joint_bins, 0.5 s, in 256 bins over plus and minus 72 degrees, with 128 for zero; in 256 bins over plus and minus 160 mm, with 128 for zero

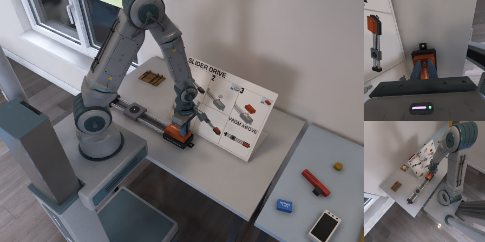R joints 34 27 1 138 0 15 59, 336 -183 71, 0 0 -100, -100 5 0, 16. Torso joints 600. Base. Camera -325 -625 960, 57 39 -72, 57 -82 0

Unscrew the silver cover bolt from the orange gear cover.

105 129 103 128 171 130 202 38 128 128 128 128
